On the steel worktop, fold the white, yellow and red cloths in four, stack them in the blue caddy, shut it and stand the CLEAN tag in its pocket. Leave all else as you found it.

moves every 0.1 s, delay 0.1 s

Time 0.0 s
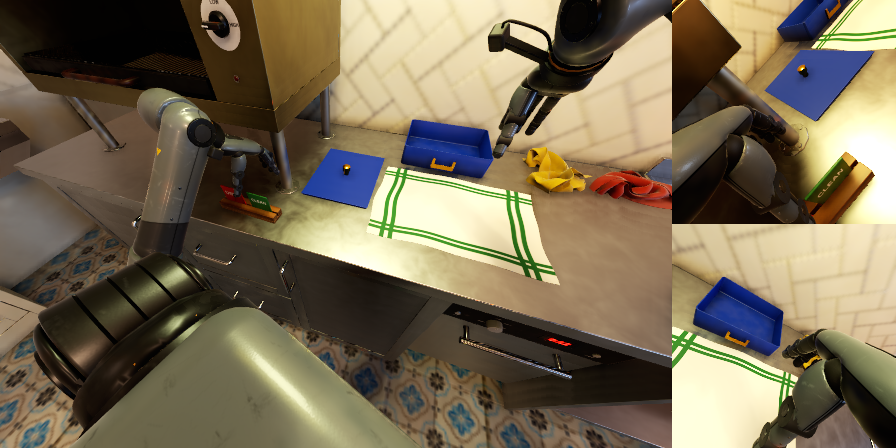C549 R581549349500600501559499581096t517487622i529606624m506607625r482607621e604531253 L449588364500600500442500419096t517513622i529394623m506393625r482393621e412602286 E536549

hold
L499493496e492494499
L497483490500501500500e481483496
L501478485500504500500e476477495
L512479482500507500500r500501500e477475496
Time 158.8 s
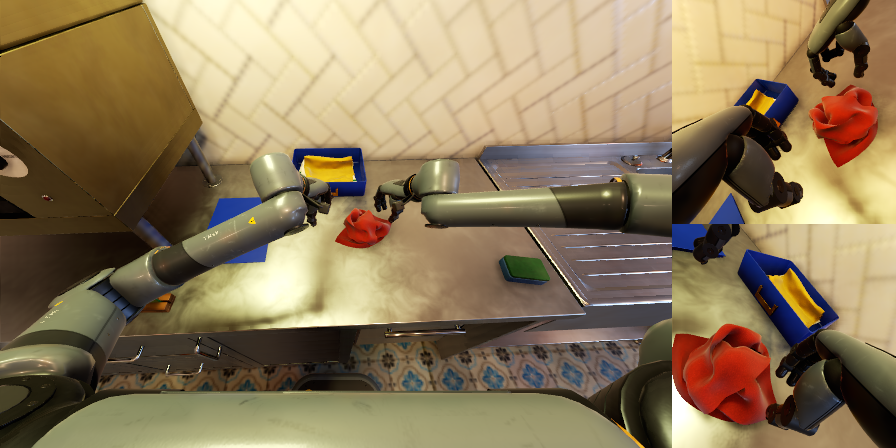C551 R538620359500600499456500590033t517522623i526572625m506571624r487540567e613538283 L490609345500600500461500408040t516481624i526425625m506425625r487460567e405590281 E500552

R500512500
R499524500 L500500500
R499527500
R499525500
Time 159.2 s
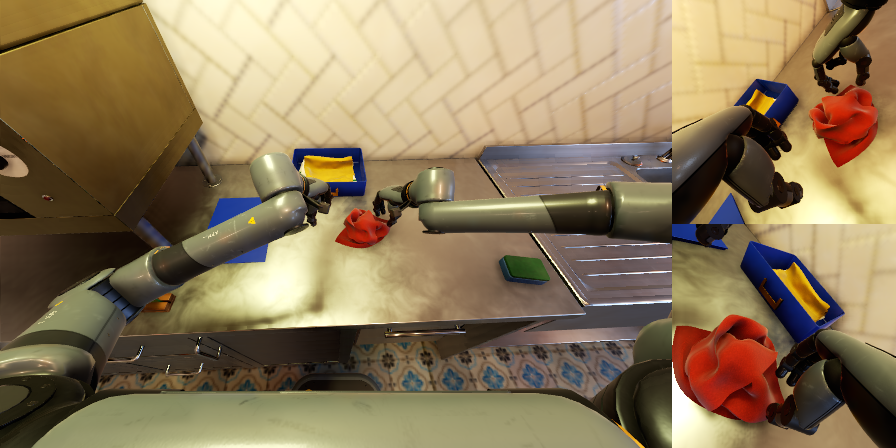C551 R538628359500600499456501590032t517522623i526572625m506571624r487540567e613543285 L490609345500600500461500408040t516481624i526425625m506425625r487460567e405590280 E500552

R499522500
R499517499
R500510499
Ri500502500
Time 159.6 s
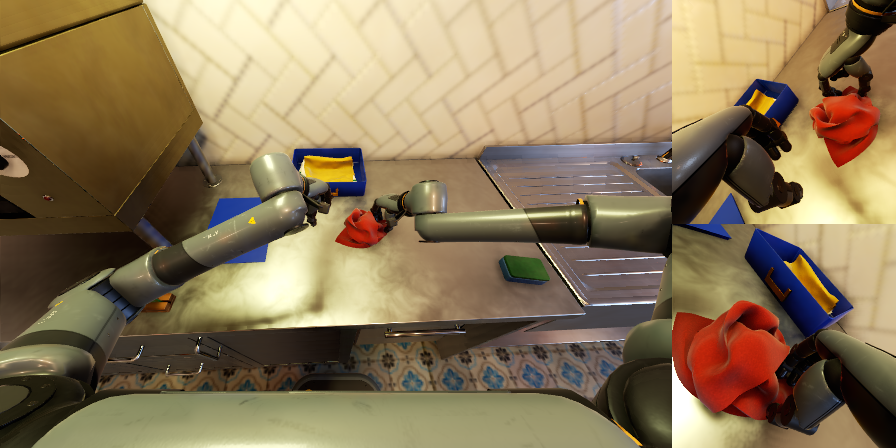C551 R537633360499600501456499590031t517522623i526570625m506571624r487540567e612547286 L490609345500600500461500408040t516481624i526425625m506425625r487460567e405590281 E500552

R501509498499500499500
hold
hold
Rt500502501i500500501m500498501
Rt500504500i500497500m500496500
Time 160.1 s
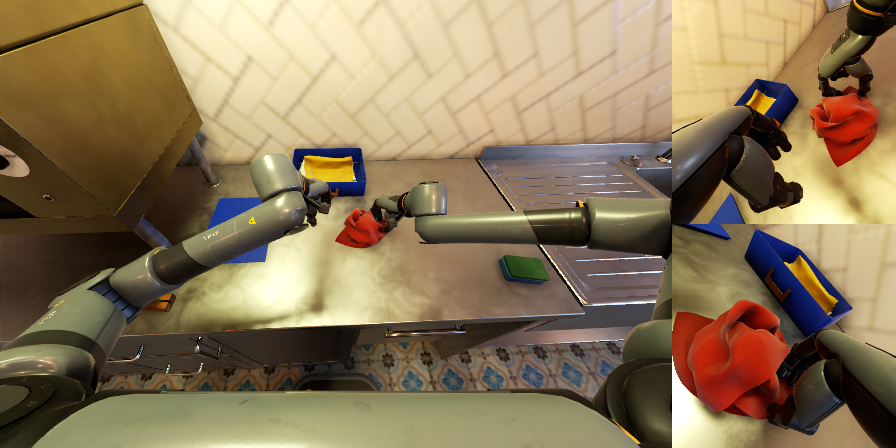C551 R537634360499600502456498590031t517522623i526570624m506571624r487540567e612548286 L490609345500600500461500408040t516481624i526425625m506425625r487460567e405590281 E500552

Rt500505500i500497501m500495500
Rt500506500i500496501m500495500
Rm500495500
Rt500505500i500495500m500495500
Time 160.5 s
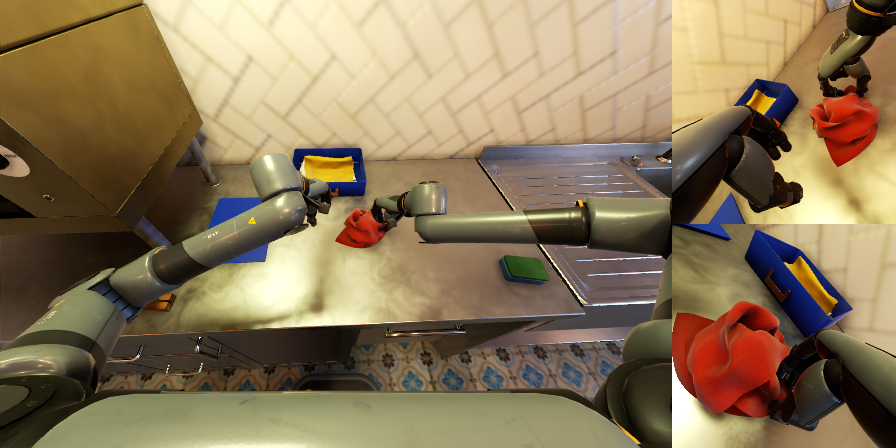C551 R537633360499600502456498590022t517527624i525567625m506565625r487540567e612548286 L490609345500600500461500408040t516481624i526425625m506425625r487460567e405590281 E500552

Rt500505500i500500499m500495500
Rt500506500i500501500m500495500
Rt500506500m500495500
Rt501506500m500495500
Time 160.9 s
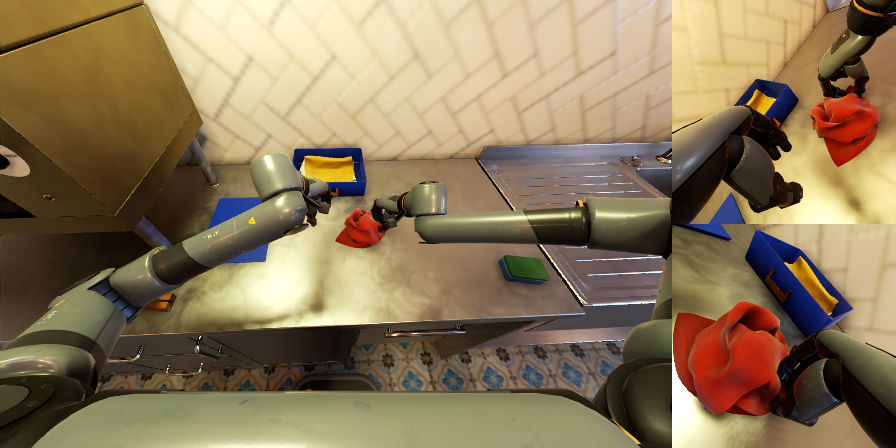C551 R537633360499600501456499590015t516532624i525566624m506560625r487540567e612548286 L490609346500600500461500408040t516481624i526425625m506425625r487460567e405590281 E500552

Rt501507499m500494499
Rt501503499m500494499
Rm500494499
Rm500495500
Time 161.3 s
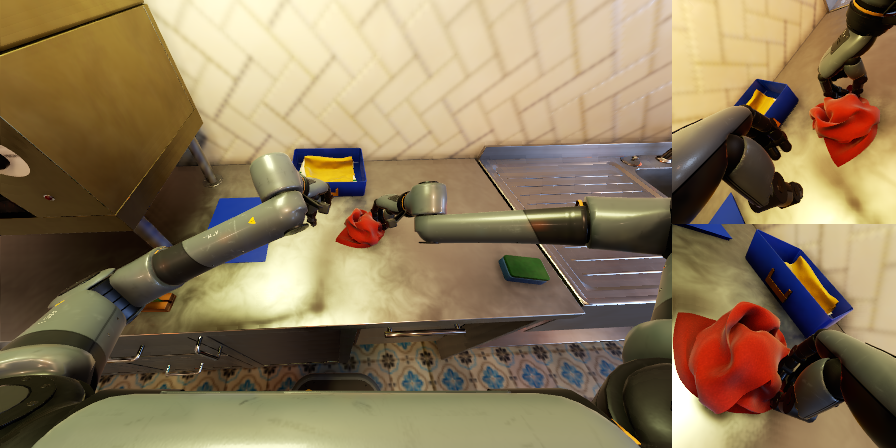C551 R537633360500600501456499590009t517534624i525565624m506555625r487540567e612547286 L490609346500600500461500408040t516481624i526425625m506425625r487460567e405590281 E500552

Rm500495500
Rt501508498i500498500m500497499
Rt502520493i499492498m500493495r500500497
Rt503529487i499487496m500488492
Rt503528487i499487496m500487492r500500497
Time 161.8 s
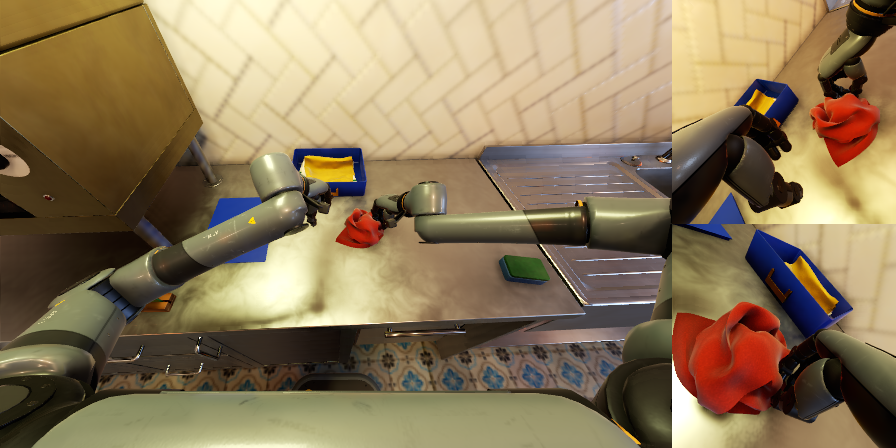C551 R537634360500600501456499590002t517538623i525563624m506552624r487540566e612548286 L490609345500600500461500408040t516481624i526425625m506425625r487460567e405590281 E500552

Ri499491497r500500497
R502508499r500500497
Ri499491497m500486493r500500497
Rr500500497
